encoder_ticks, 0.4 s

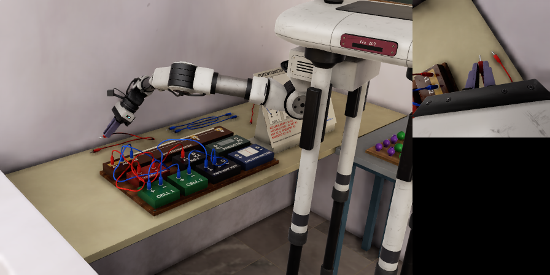R joints -39 101 119 75 114 71 -106, 921 189 896, 33 55 -76, 86 -50 1, 11. Torso joints 671. Base. Camera -393 1315 1676, 54 -72 -42, -79 -61 3
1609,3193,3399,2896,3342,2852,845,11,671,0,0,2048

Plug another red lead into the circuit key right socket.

1444,3278,3244,3056,3101,2839,1153,0,671,0,0,2048
